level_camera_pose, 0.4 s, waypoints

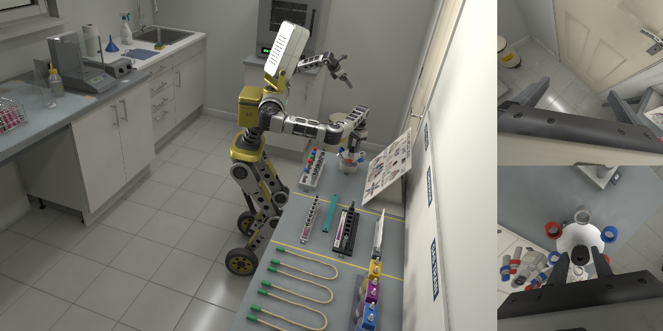R 604 976 1711, 0 100 0, -46 0 89, 42. L 639 792 2187, 69 71 13, 19 0 -98, 110. Base. Camera 1886, 3 55 84, 100 -6 0
R651744678500600500454500589042 L660698797569571513519500402110 B500500500

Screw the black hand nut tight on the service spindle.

R651744678500600500455500589021
